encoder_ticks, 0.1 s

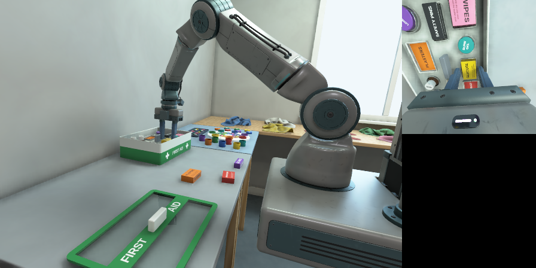R joints 2 49 -34 86 32 55 46, 596 -228 882, 0 2 -100, -100 3 0, 42. Torso joints 506. Base. Camera 155 599 1097, 33 -92 -20, -94 -35 6
2068,2606,1660,3028,2412,2676,2574,42,506,0,0,2048

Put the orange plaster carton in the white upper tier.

2054,2572,1648,3039,2396,2697,2584,42,506,0,0,2048
